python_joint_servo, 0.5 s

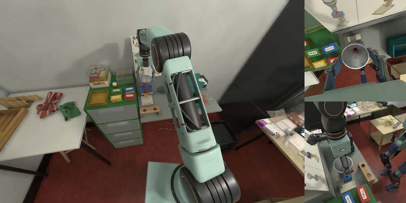R joints -24 48 -5 59 5 73 5, 623 233 240, 0 1 -100, 24 -97 -1, 89. Torso joints 379. Camera -3 141 731, 65 5 -76, 7 -100 0
arm.servo_j([-0.415, 0.842, -0.090, 1.022, 0.079, 1.276, 0.089])
arm.gripper.move(0.089)
torso.move(0.379)

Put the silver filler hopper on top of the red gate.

arm.servo_j([-0.415, 0.840, -0.090, 1.021, 0.079, 1.280, 0.089])
arm.gripper.move(0.105)
